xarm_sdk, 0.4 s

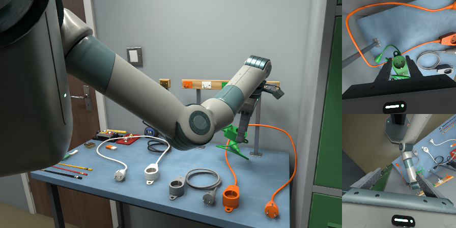R 513 101 637, 0 0 -100, 0 100 0, 128. L 691 334 148, 2 28 -96, -74 -65 -20, 49. Camera 149 -390 494, 33 90 -28, 93 -36 -5
right.set_servo_cartesian([512.7, 100.6, 637.3, -179.9, -0.1, 180.0])
right.set_gripper_position(850)
left.set_servo_cartesian([691.2, 334.4, 147.9, -168.3, 11.1, -46.5])
left.set_gripper_position(324)

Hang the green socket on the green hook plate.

right.set_servo_cartesian([512.7, 100.6, 637.2, -179.9, -0.1, 180.0])
left.set_servo_cartesian([682.9, 375.4, 186.6, -146.8, 13.2, -25.8])
left.set_gripper_position(255)
